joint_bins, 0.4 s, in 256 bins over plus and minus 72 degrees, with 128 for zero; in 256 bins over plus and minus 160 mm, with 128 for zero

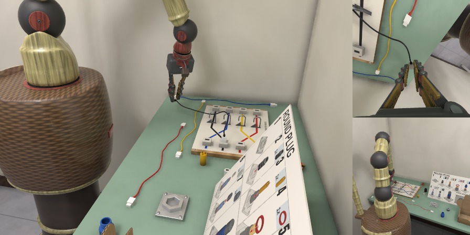R joints -17 9 48 101 38 31 -124, 415 210 83, -14 28 -95, -95 -30 5, 15. Torso joints 254. Camera 468 -887 531, -4 89 -45, 100 4 0

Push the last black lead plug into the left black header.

122 126 117 139 114 119 173 0 128
